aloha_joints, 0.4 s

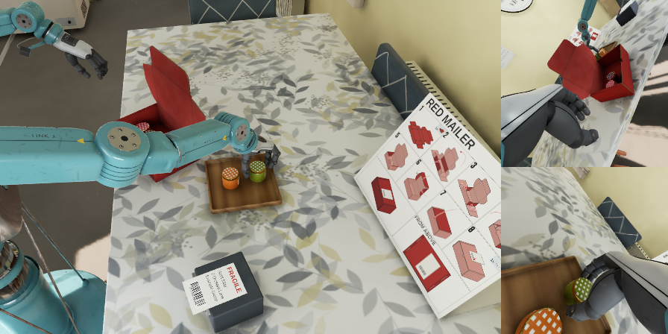R joints 70 17 -72 29 60 -40 16, 687 -265 40, -6 0 -100, 100 0 -6, 59, tips 15 10 125, 22 84 125, 4 84 125. L joints 23 59 -23 116 66 -54 -20, 473 266 162, 22 0 -98, -63 77 -14, 30, tips 15 -24 124, 21 -69 125, 4 -69 125. Torso joints 319. Base. Camera 197 -862 831, 43 55 -71, 78 -62 -1
[0.405, 1.021, -0.399, 2.028, 1.156, -0.944, -0.348, 0.31, 0.015, -0.024, 0.124, 0.021, -0.069, 0.125, 0.004, -0.069, 0.125, 1.225, 0.301, -1.259, 0.506, 1.046, -0.692, 0.286, 0.62, 0.015, 0.010, 0.125, 0.022, 0.084, 0.125, 0.004, 0.084, 0.125, 0.319, 0.000, 0.000, 0.000]

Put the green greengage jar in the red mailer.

[0.405, 1.021, -0.399, 2.027, 1.157, -0.944, -0.349, 0.32, 0.016, -0.024, 0.124, 0.021, -0.069, 0.125, 0.004, -0.069, 0.125, 1.222, 0.280, -1.253, 0.463, 1.055, -0.673, 0.260, 0.59, 0.015, 0.013, 0.125, 0.021, 0.082, 0.125, 0.004, 0.082, 0.125, 0.319, 0.000, 0.000, 0.000]
